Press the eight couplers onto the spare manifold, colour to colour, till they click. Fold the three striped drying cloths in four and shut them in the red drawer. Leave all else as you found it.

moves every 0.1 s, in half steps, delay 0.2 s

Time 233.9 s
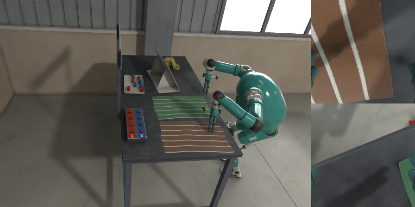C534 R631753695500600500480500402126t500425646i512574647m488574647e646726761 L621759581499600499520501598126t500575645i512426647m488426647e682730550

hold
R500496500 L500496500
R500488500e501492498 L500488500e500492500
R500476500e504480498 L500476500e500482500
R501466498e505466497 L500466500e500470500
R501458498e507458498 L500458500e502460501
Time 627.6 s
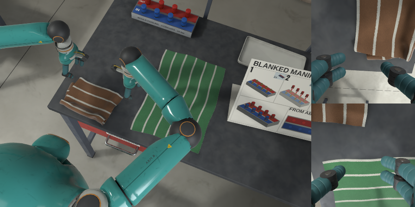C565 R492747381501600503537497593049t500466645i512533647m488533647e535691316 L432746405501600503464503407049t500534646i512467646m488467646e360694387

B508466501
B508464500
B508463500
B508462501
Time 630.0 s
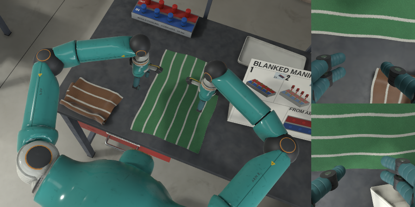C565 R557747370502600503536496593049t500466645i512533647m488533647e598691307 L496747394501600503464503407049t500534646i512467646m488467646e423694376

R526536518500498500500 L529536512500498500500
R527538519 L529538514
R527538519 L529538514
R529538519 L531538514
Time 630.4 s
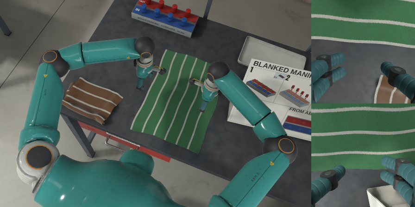C565 R562754373501600503535497593049t500466645i512533647m488533647e598695307 L502753396501600503465503406049t500534646i512467646m488467646e429698376

R529538519 L530540512
R526542516500498500500 L526542511502498499500
R518542514 L521542509
R513544510 L514544508
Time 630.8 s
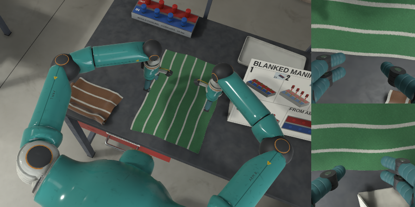C565 R568762377501600503535497594049t500466645i512533647m488533647e597700308 L508762399501600503465503406049t500534646i512467646m488467646e437702375

R509546505 L509546505
R503540501 L504540500
R500528500 L502528499
R500514500 L500514500
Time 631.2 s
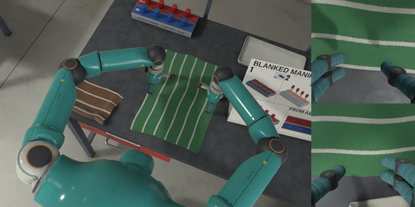C565 R571772379501600502534497594049t500466645i512533647m488533647e596705308 L511771401501600503466503406049t500534646i512467646m488467646e440707374

hold
hold
R500500500
hold
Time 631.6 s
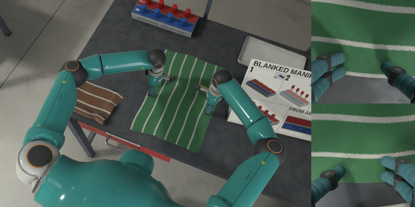C565 R571775379502600503534497594049t500466645i512533647m488533647e596706308 L511774401501600503466504406049t500534646i512467646m488467646e440708374

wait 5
R500502500
R500504500 L500504500
R500506500 L500506500
R500506500 L500508500
R500508500
hold
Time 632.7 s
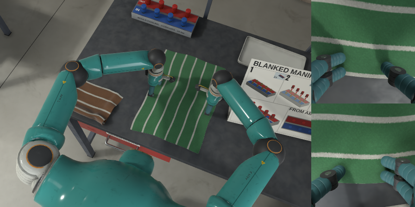C565 R571775379502600503534497594049t500466645i512533647m488533647e595706308 L511774401501600503466504406049t500534645i512467646m488467646e440708374

Rt500499501 L500508500
R501508502
hold
hold
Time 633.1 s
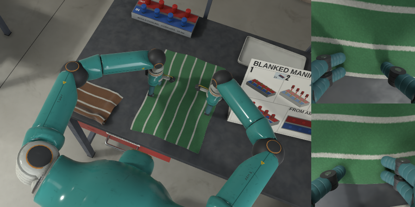C565 R571776379501600502534497594049t500466645i512533647m488533646e595706308 L511774401501600503466503406049t500534645i512467646m488467646e440708374

Rt500503500i500496500m500496500 Lt500497500i500504500m500504500
R500506500t500504500i500495500m500495500 Lt500496500i500505500m500505500
L500506500
Rt500505500i500495500m500495500 Lt500496500i500505500m500505500
R503504501i500495500m500495500 L501504502t500496500i500505500m500505500
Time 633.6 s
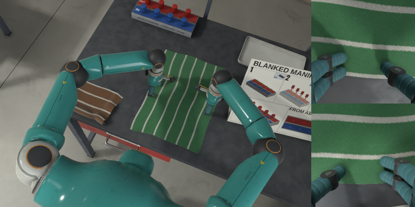C565 R570776379501600502534497594045t500468645i512530647m488530646e595706308 L511774400501600503466503406045t500532645i512471646m488470646e440708374

Ri500495500m500495500 Lt500496500
Rt500504500i500495500m500495500 Lt500496500i500505500m500505500
Rt500504500i500495500m500495500 L500506500t500496500i500504500m500504500
R501506502t500504500i500495500m500495500 Lt500496500i500504500m500504500
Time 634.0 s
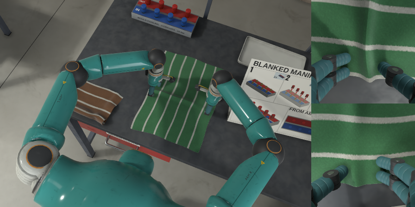C565 R570776379501600502534497594037t500471645i512525647m488525646e595706308 L511774400501600503466503406036t500529645i512476646m488474646e440708374

Rt500504500i500495500m500495500 Lt500496500i500504500m500504500
Rt500504500i500495500m500495500 Lt500496500i500504500m500504500
Rt500504500i500495500m500495500 Li500504500m500504500
R503508501t500504500i500495500m500495500 L501508502t500497500i500504500m500504500
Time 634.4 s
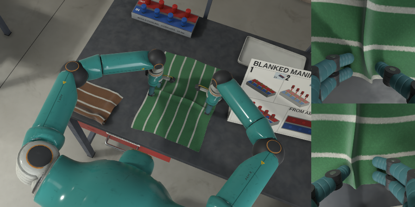C565 R570776379501600503534497594028t500474645i512520647m488519646e595706308 L511774400501600503466503406028t500524645i512480646m488479646e440708374

Rt500504500i500495500m500496500 Lt500497500i500504500m500504500
Rt500504500i500495500m500496500 Lt500497501i500504500m500504500
Rt500504500i500495500m500496500 Lt500497501i500504500m500504500
Rt500504500i500495500m500496500 Lt500497501i500504500m500504500
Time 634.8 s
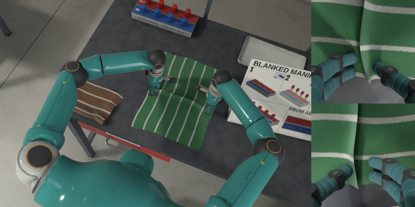C565 R571776379501600503534497594019t500478645i512514647m488514646e595706308 L511774400501600503466504406020t500521645i512485646m488483646e440708374

Rt500504500i500495500m500496500 Lt500496500i500505500m500504500
Rt500504500i500495500m500496500 Lt500496500m500504500
Rt500504500i500495500m500496500 Lt500496500i500505500m500504500
Rt500504500i500495500m500496500 Li500505500m500504500
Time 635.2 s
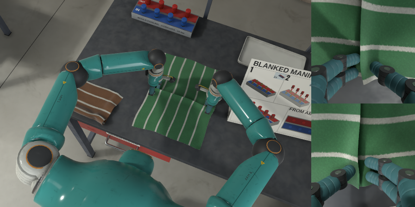C565 R571776379501600503534497594011t500481645i512509647m488510646e595706308 L511774400501600503466503406011t500517645i512489646m488487646e440708374

Rt500505500i500495500m500495500 Lt500497501i500505500m500504500
Ri500494500m500495500 Lt500497501i500505500m500504500
Rt500506500i500494500m500494500 L498508501t500496500i500506499m500504500
Rt500506499i500495499m500494499 Lt500501500i500506499m500505500
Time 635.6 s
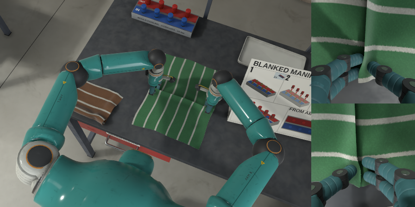C565 R571775379501600503534497594006t500483646i512506647m488507647e595706308 L511774400501600503466504406004t500514645i512493647m488491646e440708374

Rt500505498i500496498m500496498 Lt500501500i500506499m500505500
Rt500515494i500489495m500489495 Lm500506500
Rt500524488i500482490m500482490 Lm500506500
Rt500530483i500478487m500477487 L497510499498500501500t500491497i500507497m500506497
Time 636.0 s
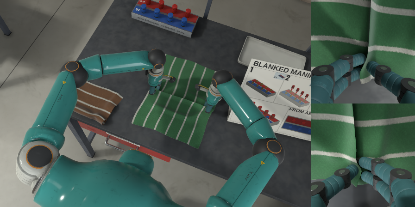C565 R570775379501600503534497594000t500485646i512502647m488504647e595706308 L511774401501600504466504406001t500514646i512496647m488495647e440708374

Lt500481491i500515492m500513492
Lt500472485i500522488m500520488
Rt500527484 Lt500471483i500523486m500522487
R504508499 Lt500472484m500521488
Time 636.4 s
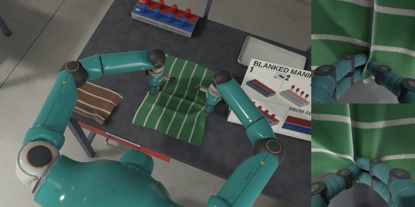C565 R570776379501600503534497594000t500488645i512499646m488501645e595706308 L511774400502600503466503406000t500512645i512499647m488497646e440708374

hold
R504504499 L496506501
R504494499 L496496501
R504480499 L498482501
R502462499 L499464503
R502450499m500481489 L499452503
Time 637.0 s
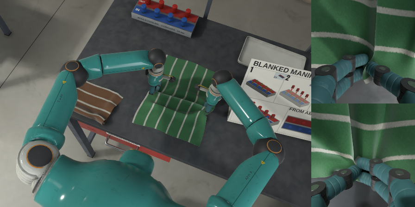C565 R570774379501600503534497594000t500489644i512499646m488500645e596706308 L511773400501600503466503406000t500512645i512499646m488497646e440707375

R500446500 L497448503
R500448500 L497450503
R498448501 L498450505
R498448501500502500500 L498448505
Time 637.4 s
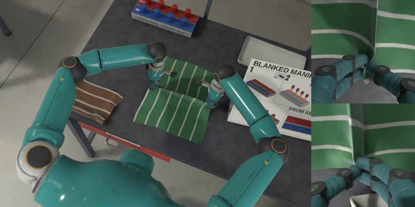C565 R570762379501600503534497594000t500489644i512499646m488499645e596700308 L511762401502600503466503406000t500512645i512499646m488497646e439701375

R501448502 L498448505500502500500
R499450503 L498450505
R499450503 L498450505
R499450503500502500500e495468504 L498450507501502502500
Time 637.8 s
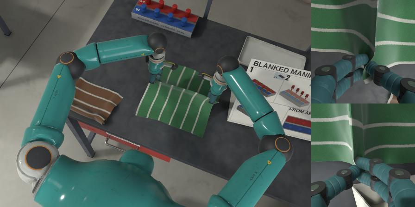C565 R569751380501600503535496594000t500489644i512499646m488499645e596695309 L511750402502600503465504406000t500512645i512499646m488497646e439695376

R498450507502502499500 L497450510
R498450512504500499500 L497452514502502499500
R498454516506500498500 L497454519506502498500
R498454518507502497500 L497452520507502497500
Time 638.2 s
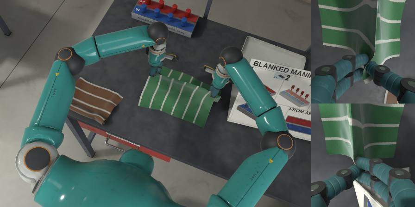C565 R569739381502600505536495593000t500489644i512499646m488499645e595689309 L511739404502600504464504407000t500512645i512499646m488497646e440689375

R498452518507502497500 L496454523507500497500
R497452519507500495500 L496454523507500497500
R497454520507500495500 L498454522507502497500
R498456522507502497500 L499456524507502497500
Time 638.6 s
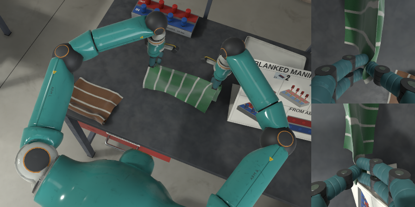C565 R568729386504599510537489592000t500489644i512499646m488499645e593684311 L510728409504599509464510407000t500512645i512499646m488497646e440684375

R501458523507502497500 L500458528509500496500
R502464527509500496500 L504464531510500498500
R505472535511500496500 L506474536512502497500
R510480541513500495500 L508482542513500495500
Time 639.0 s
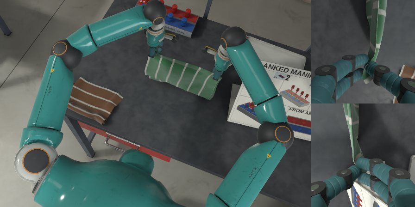C565 R568720391507598516537482591000t500489644i512499646m488499645e589679313 L510719415506599516464517408000t500512645i512499646m488497646e441679374

R511488545515500494500 L509488546515500494500
R513490549515500494500 L513490549515500494500
R513490551515500494500 L513490551515500494500
R512492547515500494500 L512490547515500494500
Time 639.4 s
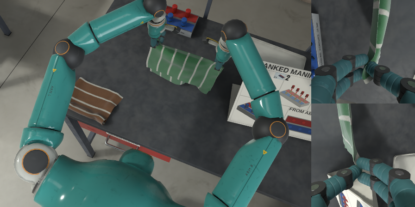C565 R571716401511596526536472589000t500489644i512499646m488499645e585678316 L513715424510596525464527411000t500512645i512499646m488497646e444677373

R510494537513500495500e488492507 L510494537513500495500
R508496525509500496500 L506496526509500496500
L503498512
R501500504
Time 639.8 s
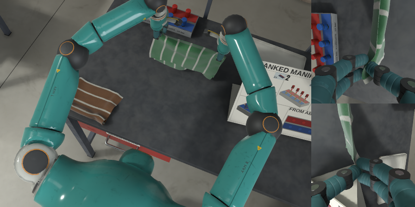C565 R573714409514593534535463586000t500489644i512499646m488499645e582677318 L515713433513593534465536413000t500511645i512499646m488497646e446677373

hold
hold
hold
hold
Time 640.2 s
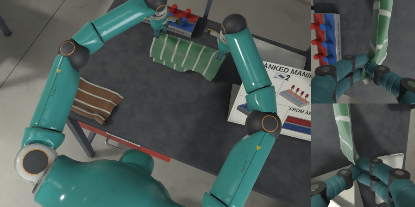C565 R573714410514593535535463586000t500489644i512499646m488499645e581677319 L515713433514593534465537414000t500511645i512499646m488497646e447677373

hold
hold
hold
hold
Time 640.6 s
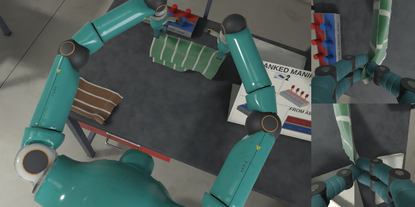C565 R573714410514593535535463586000t500489644i512499646m488499645e581677319 L515713433514593534465537414000t500511645i512499646m488497646e446677373

hold
hold
hold
hold
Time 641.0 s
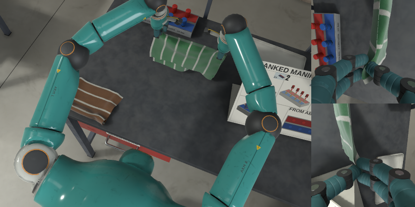C565 R573714410514593535535463586000t500489644i512499646m488499645e581677319 L515713433514593534465537414000t500511645i512499646m488497646e446677373

hold
hold
hold
hold
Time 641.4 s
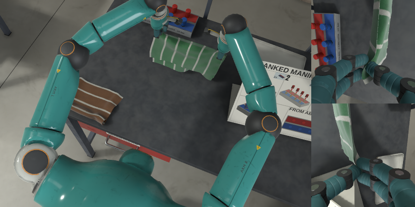C565 R573714410514593535535463586000t500489644i512499646m488499645e581677319 L515713433514593534465537414000t500511645i512499646m488497646e446677373

hold
hold
hold
hold
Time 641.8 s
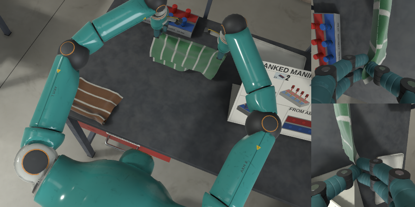C565 R573714410514593535535463586000t500489644i512499646m488499645e581677319 L515713433514593534465537414000t500511645i512499646m488497646e446677373

hold
hold
R497498488498500501500 L496498489498500501500
R492496473494500502500 L492496475494500502500
R486492458491500504500 L486492460493500503500
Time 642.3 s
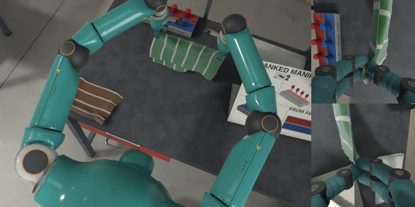C565 R573714409514593534535463586000t500489644i512499646m488499645e582677318 L515713433514593534465537414000t500511645i512499646m488497646e446677373

R482490449489498504500 L482488449489500504500
R482488445487498505500 L480488443487502505500
R482488443487500505500 L480488443487502505500
R482490443487500505500 L480490443487500505500
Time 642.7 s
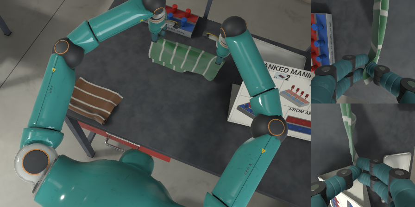C565 R570712400511595528535469588000t500489644i512499646m488499645e587676315 L512712424512595528465530411000t500511645i512499646m488497646e441675373

R482492443487500505500 L480492443487500505500
R482494443485500506500 L480494443486500508500
R482496445485500506500e515492483 L482496443486500508500
R484498444485500506500e515492483 L482498443485500506500
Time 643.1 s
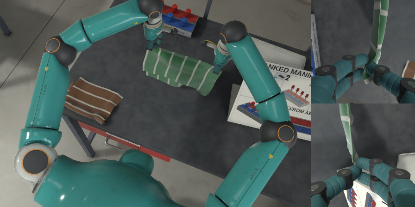C565 R565711388508598520537479591000t500489644i512499646m488499645e591675311 L507710411508598519463521409000t500511645i512499646m488497646e436674374

R484498442485500506500e517494483 L482498443485500506500e480486499
R482500443485498506500e516486481 L482500443485500506500e481478497
R484500442485500506500e515482479 L480498443485500506500e481474495
R484496442485500506500e513480478 L482498443485500506500e483480494
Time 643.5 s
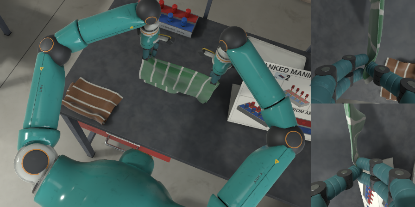C565 R561711375503600509537490592000t500489644i512499646m488499645e595673307 L504710398504599509463510408000t500511644i512499646m488497646e432672373

R484500442485500506500e511478479 L482500443483500507500e486490497
R484500442485500506500e511482479 L480500443485500506500e485482495
R482500443485500506500e512492482 L480500443486500508500e484480493
R482502443485500506500 L479500442486502508500e488488496
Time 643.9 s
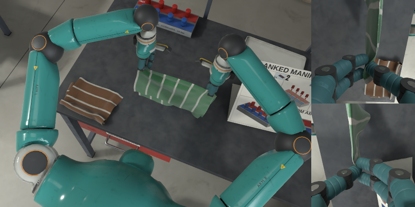C565 R557710362500600499537501593000t500489644i512499646m488499645e598669301 L500710386500600498463498407000t500511644i512499646m488497646e428668372

R482502443485500506500 L478502444485500506500
R482504443487500505500 L478502444487500505500
R480504443487500505500 L476504445487500505500
R480506443487498505500 L476504445487500505500
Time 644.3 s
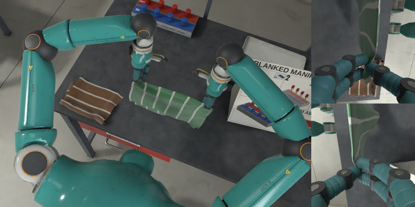C565 R553711350495599489537512592000t500489644i512499646m488499645e601669298 L495710373496599489463488408000t500511644i512499646m488497646e424667372

R480506443487498505500 L476506445489500504500
R480506443489500504500 L476506445489500504500
R479506446489500504500 L477506447487500505500
R482504455491500504500 L481504456489502504500e488498498
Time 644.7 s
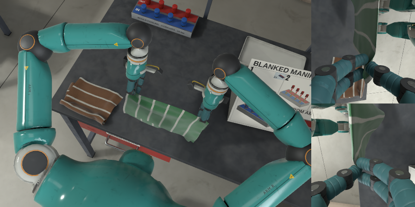C565 R548712337492598481536521591000t500489644i512499646m488499645e603670295 L491711361493598481464480409000t500511644i512499646m488497646e421668372

R489504468493500503500 L485504467493502505500
R495502483 L491502482
L496500495498500501500
R500500500498500501500
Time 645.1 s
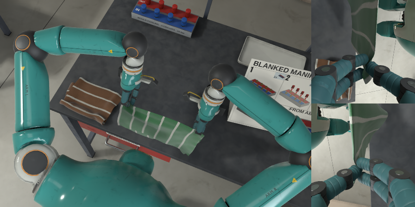C565 R544713329490596476536527590000t500489644i512499646m488499645e604670293 L487712352490596475464473411000t500511644i512499646m488497646e419667371

hold
hold
hold
hold
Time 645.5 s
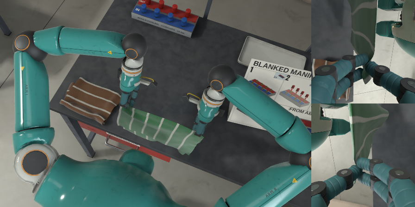C565 R544713329489596475536527589000t500489644i512499646m488499645e604670293 L487712352490596475464473411000t500511644i512499646m488497646e419667371

hold
hold
hold
hold
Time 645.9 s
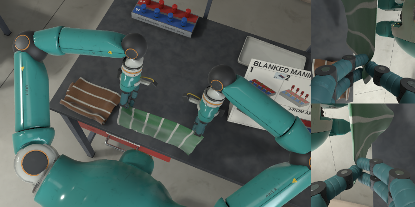C565 R544713328489596475536527589000t500489644i512499646m488499645e604670293 L487712352490596475464473411000t500511644i512499646m488497646e419667371

hold
hold
hold
hold
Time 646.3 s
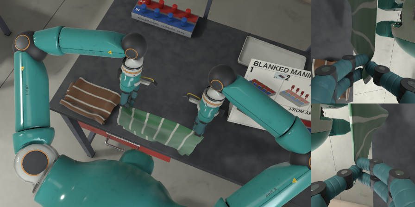C565 R544713328489596475536527589000t500489644i512499646m488499645e604670293 L487712352490596475464473411000t500511644i512499646m488497646e419667371

hold
hold
hold
hold
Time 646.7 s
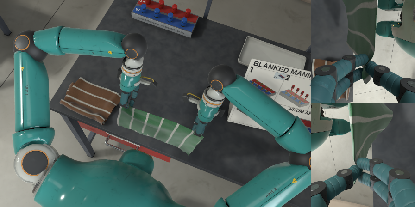C565 R544713328489596475536527589000t500489644i512499646m488499645e604670293 L487712352490596475464473411000t500511644i512499646m488497646e419667371

hold
hold
hold
hold
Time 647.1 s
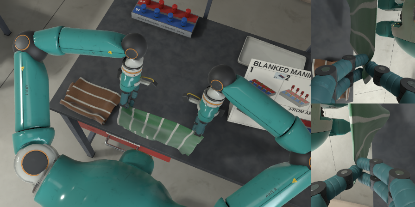C565 R544713328489596475536527589000t500489644i512499646m488499645e604670293 L487712352490596475464473411000t500511644i512499646m488497646e419667371

hold
hold
hold
hold
